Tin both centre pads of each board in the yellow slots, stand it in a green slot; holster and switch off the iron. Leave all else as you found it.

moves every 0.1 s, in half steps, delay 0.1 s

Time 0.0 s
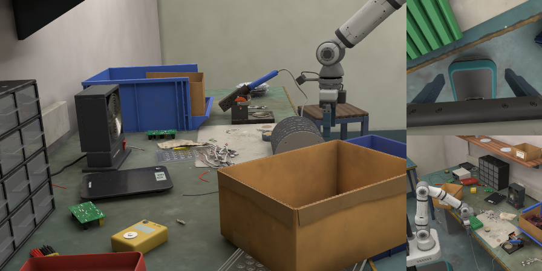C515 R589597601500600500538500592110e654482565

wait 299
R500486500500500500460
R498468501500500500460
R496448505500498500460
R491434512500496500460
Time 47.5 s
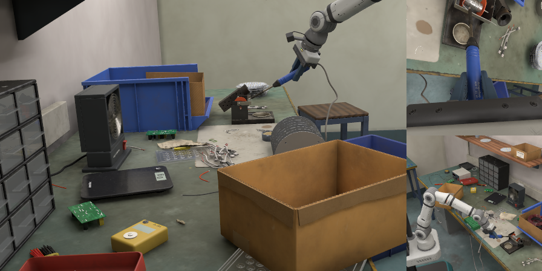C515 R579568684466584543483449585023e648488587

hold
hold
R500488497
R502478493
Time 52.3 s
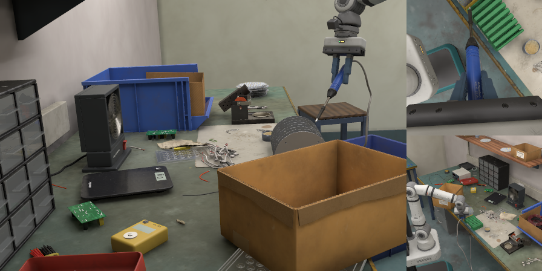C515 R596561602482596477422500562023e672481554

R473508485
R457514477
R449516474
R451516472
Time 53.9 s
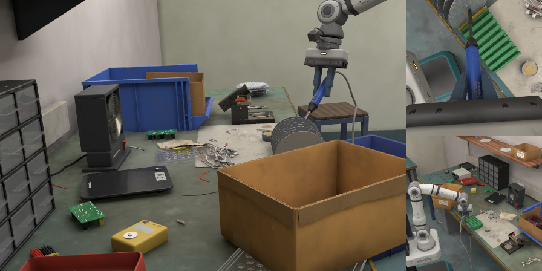C515 R580568591482596478422500563023e666481558

hold
hold
hold
hold
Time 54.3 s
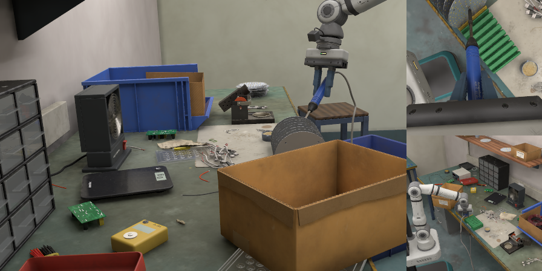C515 R580568591482596478422500563023e666481558

hold
hold
hold
hold
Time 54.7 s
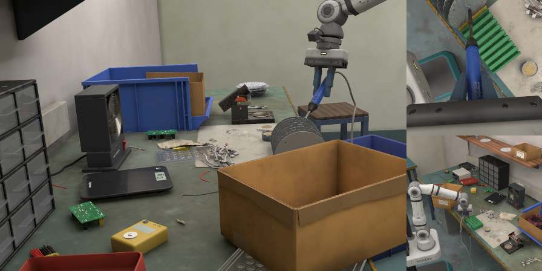C515 R580568591482596478422500563023e666481558

hold
hold
R500500497
R500500503
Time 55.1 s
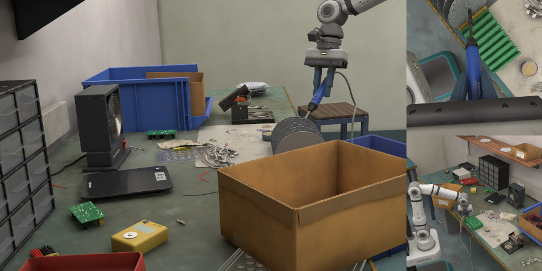C515 R580568591482596478422500563023e666481558

R502502509
R502508509
R501514504
R499514498
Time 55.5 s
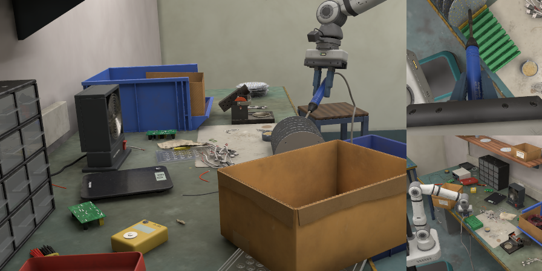C515 R580569592482596477422500562023e665481559

R499510496
R499506493
R501502492
hold
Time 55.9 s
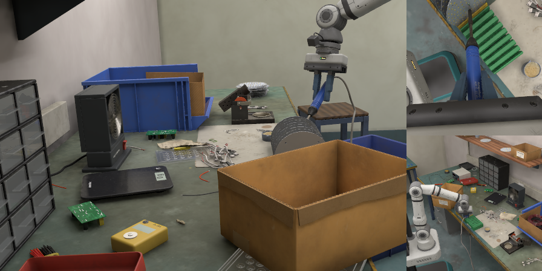C515 R580571591482596477422500562023e664481560

hold
hold
hold
hold
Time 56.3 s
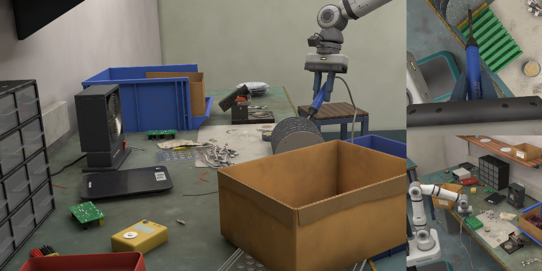C515 R580571591482596478422500563023e665481559

hold
hold
hold
hold
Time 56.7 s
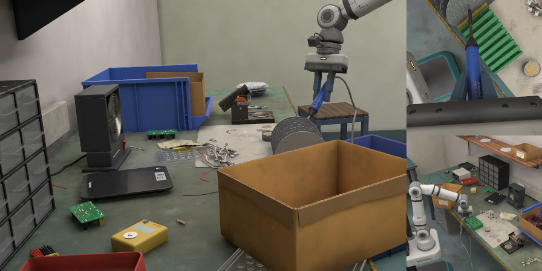C515 R580571591482596478422500563023e665481559

hold
hold
hold
hold
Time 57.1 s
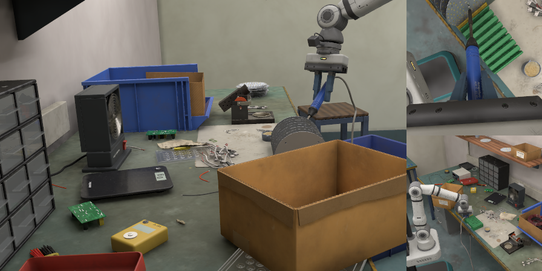C515 R580571591482596478422500563023e665481559

hold
hold
hold
R501498504
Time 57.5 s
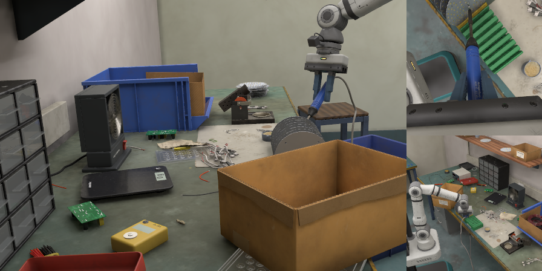C515 R580571591482596478422500563023e665481559

R505494514
R515490519500498500500
R525484519
R537476522
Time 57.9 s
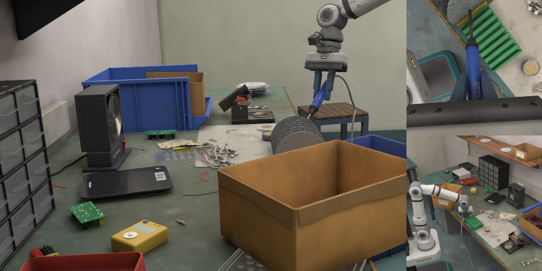C515 R582570594482596477422500562023e666481559

R546472527
R549470528
R545470526
R534476522
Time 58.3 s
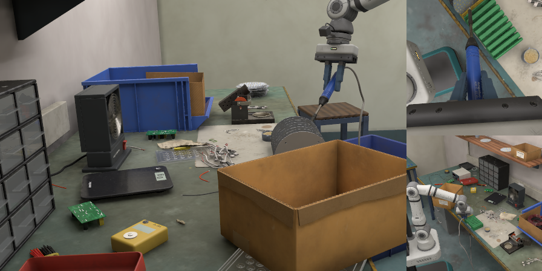C515 R591565598481596477422500562023e670481556

R524484514
R512492506
hold
hold
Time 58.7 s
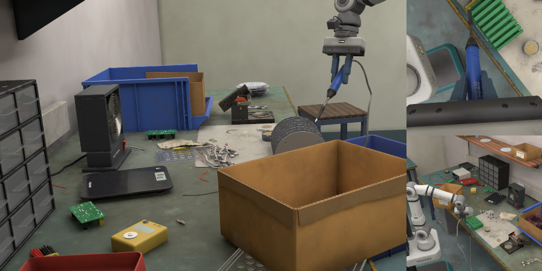C515 R596561602482596477422500562023e672481554

hold
hold
hold
hold
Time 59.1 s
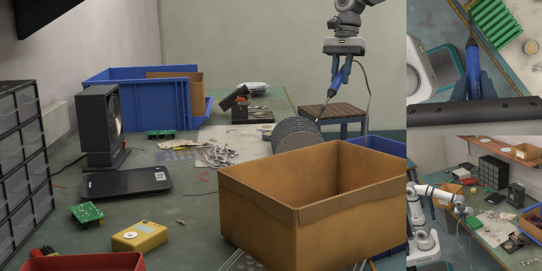C515 R596561602482596477422500562023e672481554

hold
hold
hold
hold
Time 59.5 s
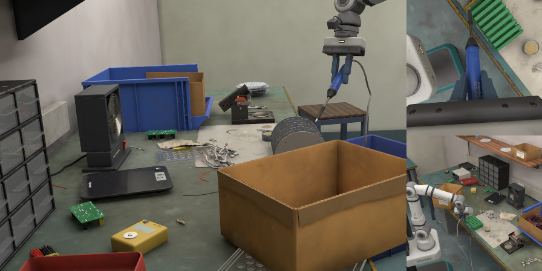C515 R596561602482596477422500562023e672481554

hold
hold
hold
hold
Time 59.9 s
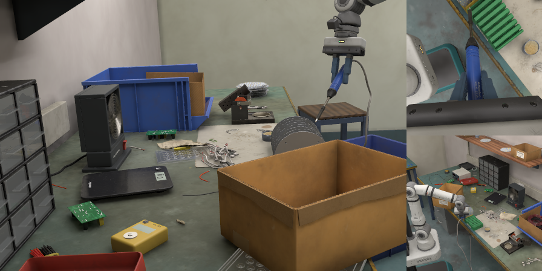C515 R596561602482596477422500562023e672481554

hold
R504494515
R510490533
R517482555500502500500
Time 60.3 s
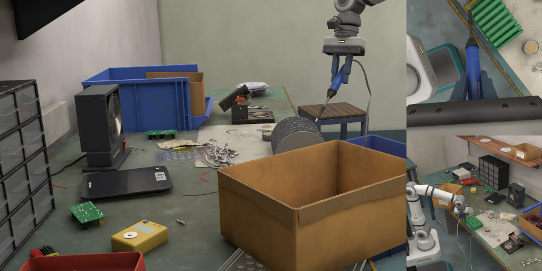C515 R597561604482596477422500562023e671481555

R523478573503504500500
R529474586503504500500
R531470595504504502500
R529470596507506502500
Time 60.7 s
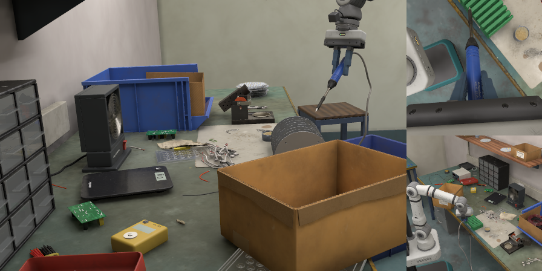C515 R602556620480596478423499564023e667481560

R528472592508510501500
R524476587510514503500
R520480585512516506500
R511486583513518507500
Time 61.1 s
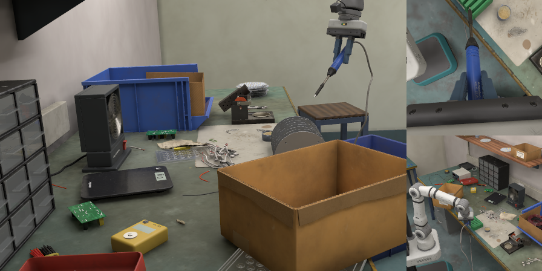C515 R607551637477596485428494569023e664481566

R501492580515518506500
R494496578514518505500
R492500575512520506500
R486502574513520507500
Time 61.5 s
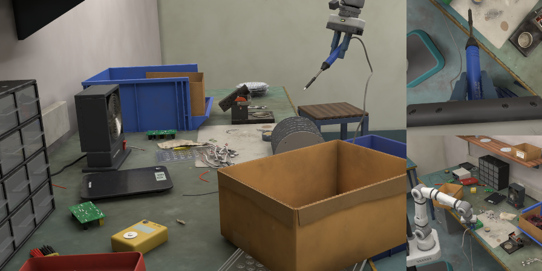C515 R608548657471596499439483578023e662483574

R483504573515518506500
R482506572515518506500
R479506572513518507500
R478508570513518507500
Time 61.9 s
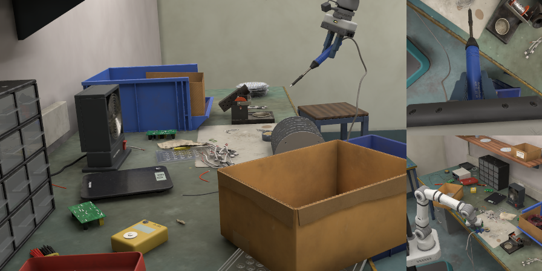C515 R604550672467594513452472583023e659484581

R478508570512518506500
R477510571514518505500
R474512571515518506500
R474512571513518507500
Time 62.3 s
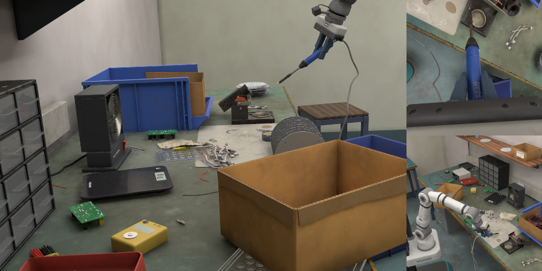C515 R599552688466590526464462585023e655487589

R474512568513518507500
R470514566512518506500
R467516558512516506500
R463522547508512504500
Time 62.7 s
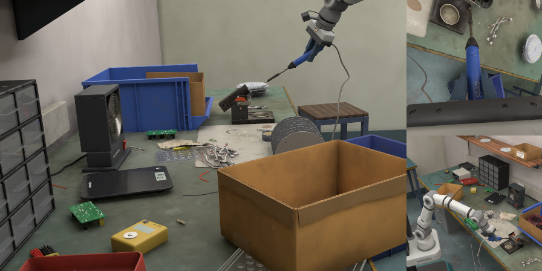C515 R594555701466586537477454586023e652490595

R462524529507506502500
R464522515
R472516506501502502500
R484510502500502500500
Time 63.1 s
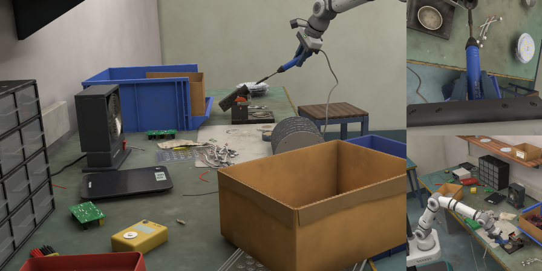C515 R585560708466584543482449584023e646495602

hold
hold
hold
hold
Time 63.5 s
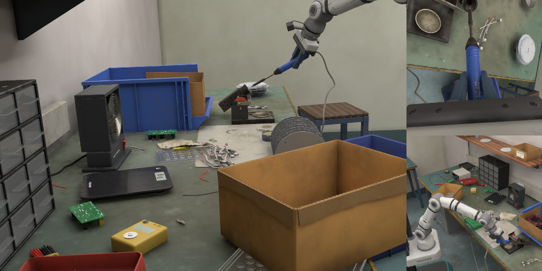C515 R584561709466584543483449585023e645495602

hold
hold
hold
hold
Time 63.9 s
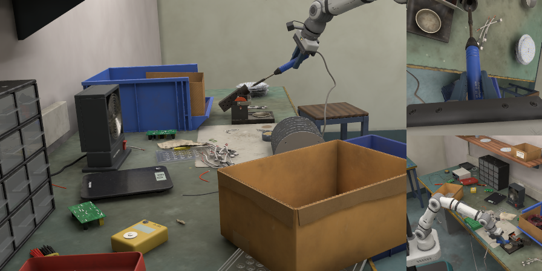C515 R584561709466584543483449585023e645495602

hold
hold
hold
R488506501
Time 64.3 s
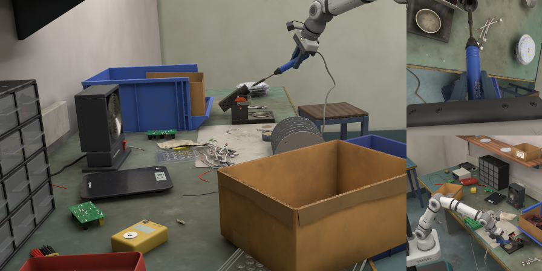C515 R584561709466584543483449585023e645495602

R474514502
R458522505
R449526506
R443528508
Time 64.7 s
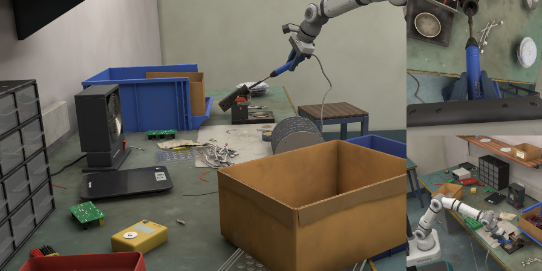C515 R579564709467584543483450585023e642497604

R441530508
R442530507
R444528506
R451524505
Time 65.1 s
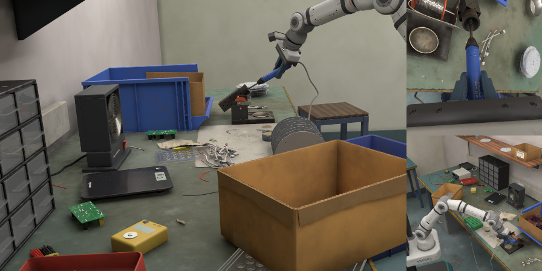C515 R566570711467584543483450585023e635503609

R461518502
R474512502
R483508501
R487508503
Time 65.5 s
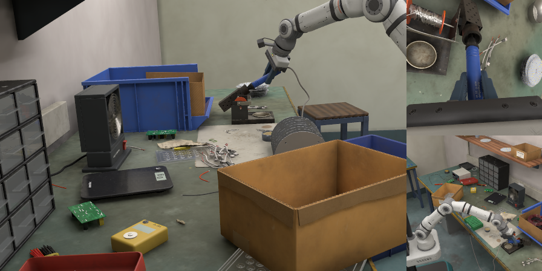C515 R558575712467584543483449585023e630507612

R488504501
hold
R499500498500500500517
hold
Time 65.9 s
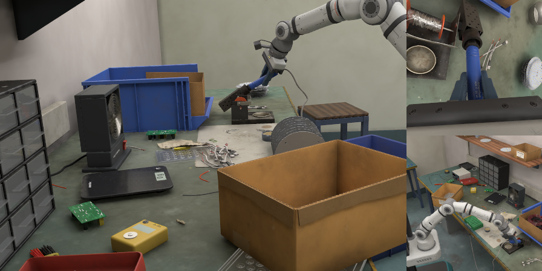C515 R555576712467584543483449585023e628509613

hold
hold
hold
hold
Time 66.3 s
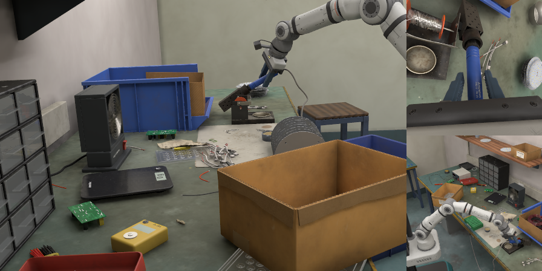C515 R555576712467584543483449585040e628509613

hold
hold
hold
hold
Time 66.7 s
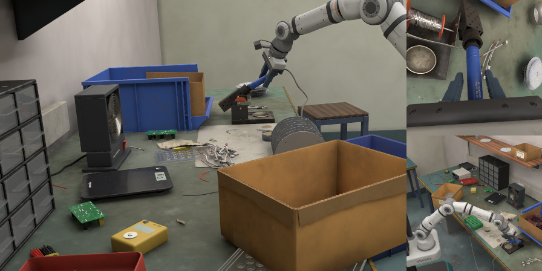C515 R555576712467584543483449585040e628509613

hold
hold
hold
R505488494
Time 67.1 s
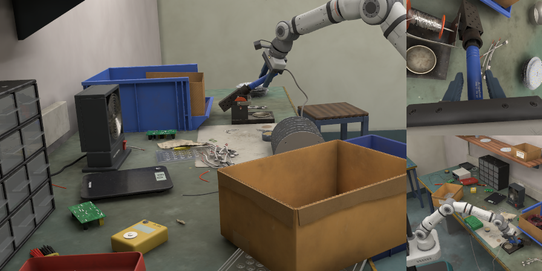C515 R555576712467584543483449585040e628509613

R512472486
R519452475
R524442466500500500479
R522442447497502500500
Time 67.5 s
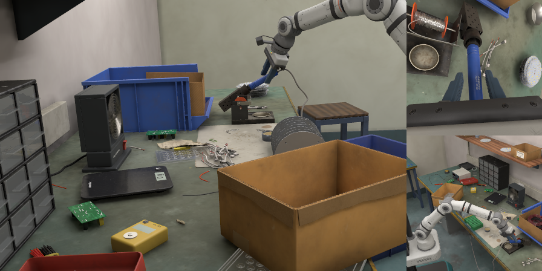C515 R557571709466584543483449585040e630505609

R517450431493504498500
R508470413492504496500
R501488400489506493500
R496496394489508493500
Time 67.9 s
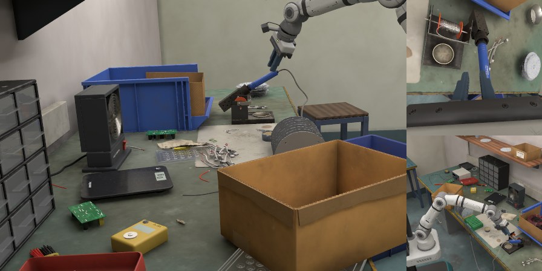C515 R561561692469586541485453587019e637494595

R496498394488508494500
R498498393487508493500
R497500391487508493500
R494500391487508493500
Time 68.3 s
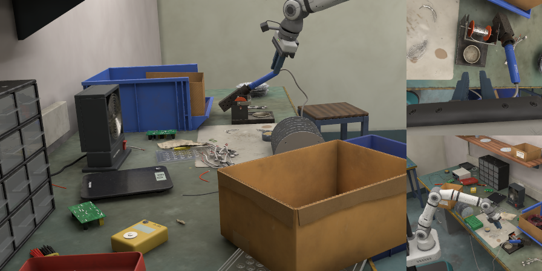C515 R561560669476591535488462592019e640489584

R495500392487508493500
R496500394488508494500
R496498394488508494500
R497498391487508493500
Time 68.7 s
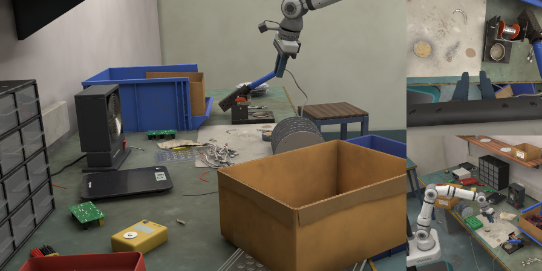C515 R560560646482594528492470595019e644486574

R497500391487508493500
R495498392488508494500
R495498392486508495500
R494500391485508494500
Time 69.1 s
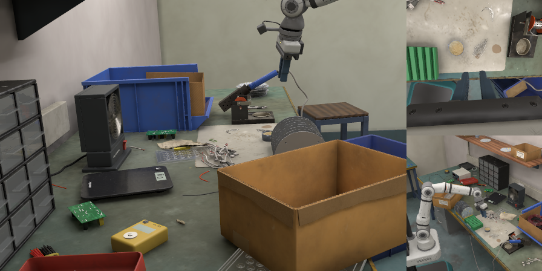C515 R559560626488597522496477597019e646484569

R495498392487508493500
R495498392487508493500
R497500391488508494500
R494504391488508494500
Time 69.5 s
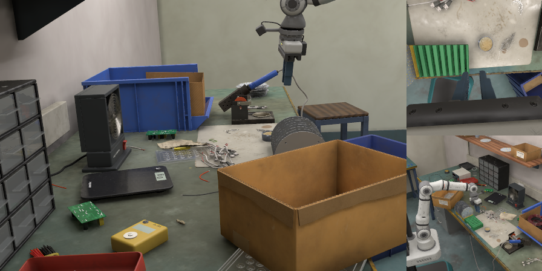C515 R558560599494599513503488599019e648483563

R494506391488506494500
R494512394489506496500
R493518396489506496500
R492522408492504496500
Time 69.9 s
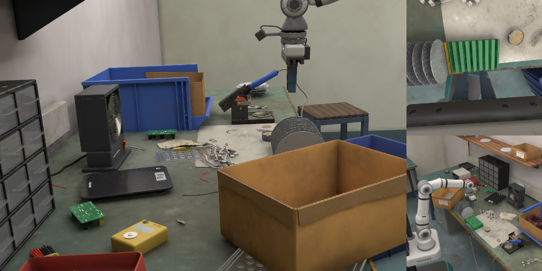C515 R557561579498600506507494600019e648483560

R493524425495502496500
R496520445496502498500
R497514464
R498508481
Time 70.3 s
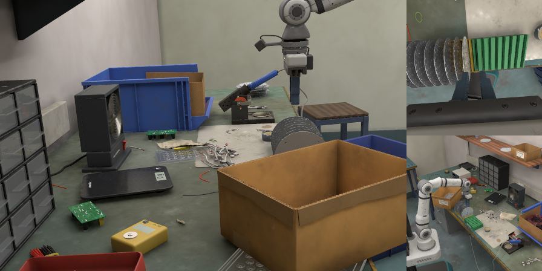C515 R556566562501600502509498600019e645484557

R498502494498500501500
R500500500
hold
hold
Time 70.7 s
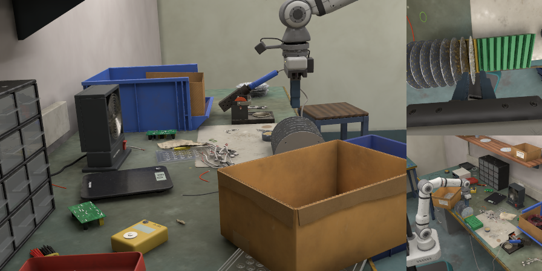C515 R555567560500600502509498600019e645484557

hold
hold
hold
hold
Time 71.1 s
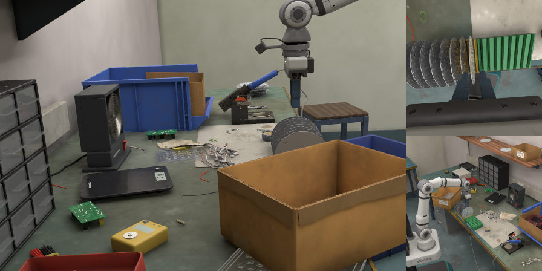C515 R555567560500600502509498600019e645484557

hold
hold
hold
R499510498
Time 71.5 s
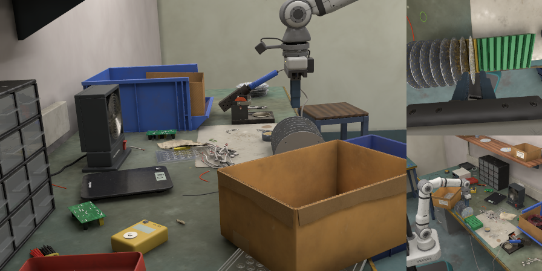C515 R555567560500600502509498600019e645484557

R499522498
R499528498
R499528498
R499528498
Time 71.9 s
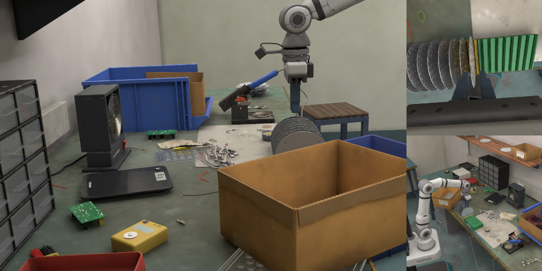C515 R555571560500600502509498600019e644484557

R500528500
R501524502
R501518502
R500510500
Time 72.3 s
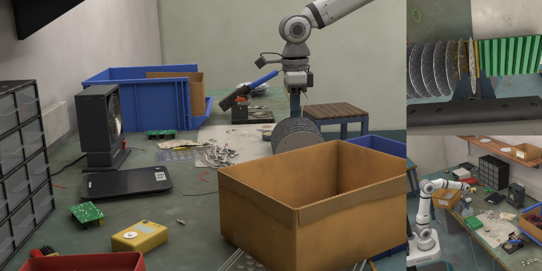C515 R555577560500600502509498600019e641485557

R500504500
hold
R500500500500500500481
hold
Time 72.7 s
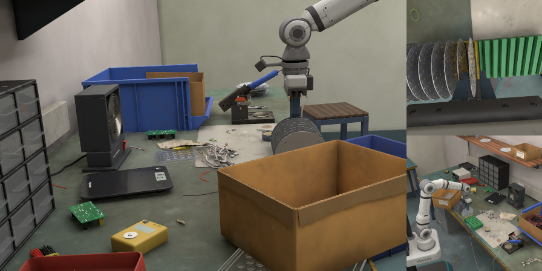C515 R555578560500600502509498600019e641485557

hold
hold
hold
hold
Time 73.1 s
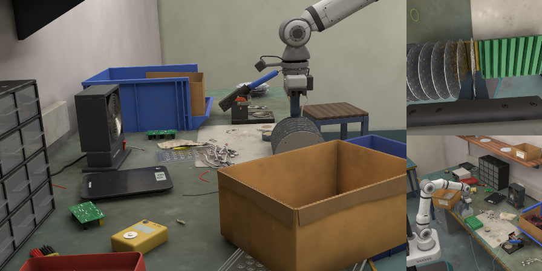C515 R555578560500600502509498600001e641485557

hold
hold
hold
hold
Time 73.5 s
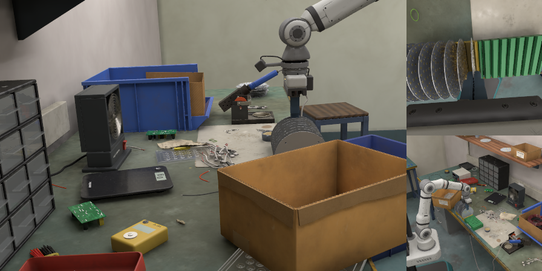C515 R555578560500600502509498600001e641485557

hold
R500482500
R500464500
R501450502
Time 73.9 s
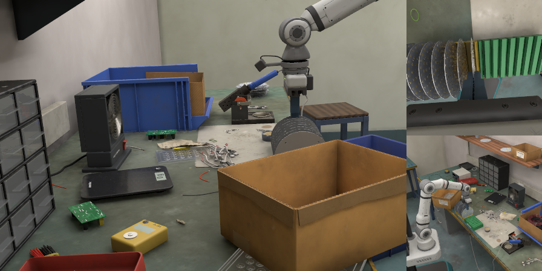C515 R555577560500600502509498600001e641485557

R501444507
R503454530
R506472561
R507488588
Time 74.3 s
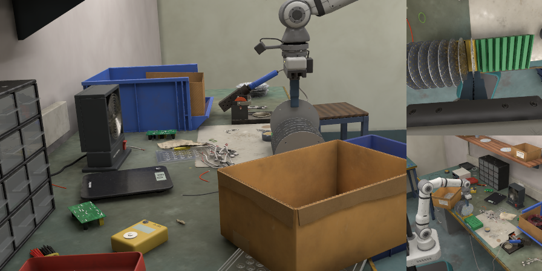C515 R556566564500600502509498600001e645484558

R508494602
R510498608
R510498608
R509498599
